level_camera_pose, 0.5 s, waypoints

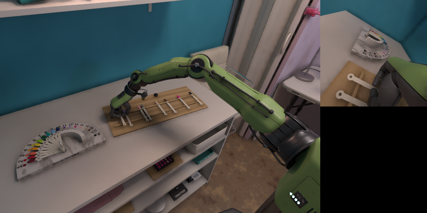R -168 632 669, -2 100 -4, -94 -3 -34, 0, tips 17 35 106, 19 55 108, 6 43 70, -10 41 62. Base. Camera 659, 3 64 77, 100 -4 0
R458658417498600496406497466000t500500500i500500500m500500500r500500500 B500500500

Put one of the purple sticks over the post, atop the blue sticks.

R442642396506600504407507465000t500501499i500498499m500500501
